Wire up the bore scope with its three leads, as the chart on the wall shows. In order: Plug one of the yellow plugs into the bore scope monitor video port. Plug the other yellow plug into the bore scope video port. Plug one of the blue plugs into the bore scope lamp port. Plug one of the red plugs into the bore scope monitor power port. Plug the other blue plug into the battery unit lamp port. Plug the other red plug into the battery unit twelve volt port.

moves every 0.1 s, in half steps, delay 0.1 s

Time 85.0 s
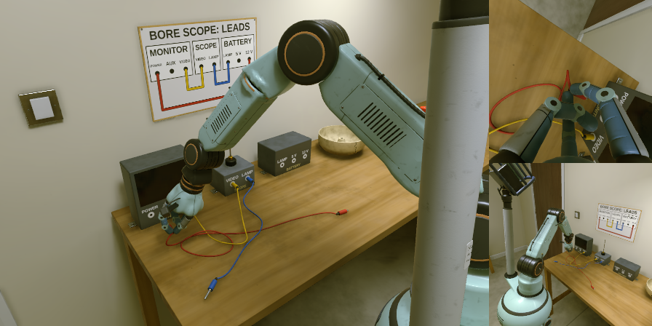C527 R446642433460592502447475581013t500528600i509503644m494498642e529523403

R438516546499488504500
R458514545
R481508528501500502500
hold
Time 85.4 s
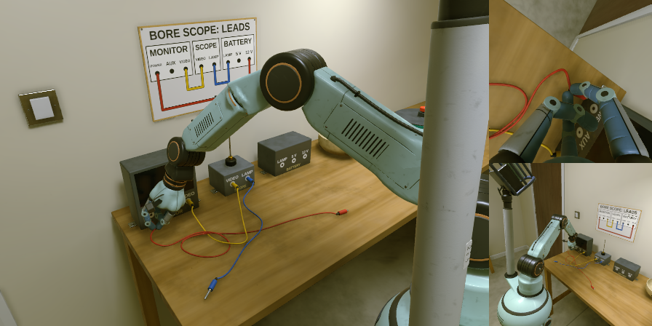C527 R434645442458591498441474577013t500528600i509503644m494498642e522535408

hold
hold
R504494513502496501500
R508488527502494501500
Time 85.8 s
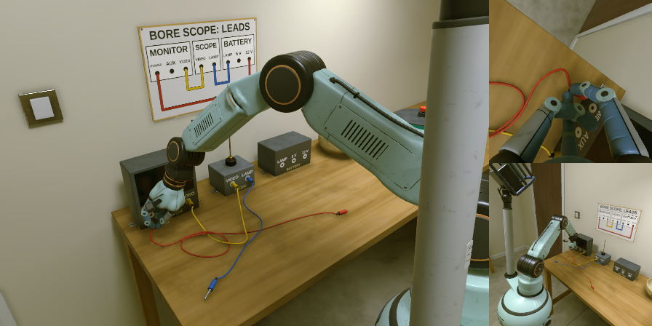C527 R434645443458591499441473576013t500528601i509503644m494498642e521536409

R504494530502494501500
R497502528
R493508521
R494510514
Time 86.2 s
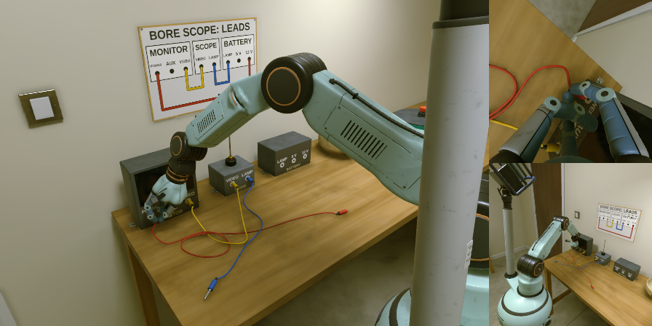C527 R434644449457590499439472574013t500528600i509503644m494498642e522538411

R496508509
R496506509501500502500
R493504510501502502500
R491500513501504502500
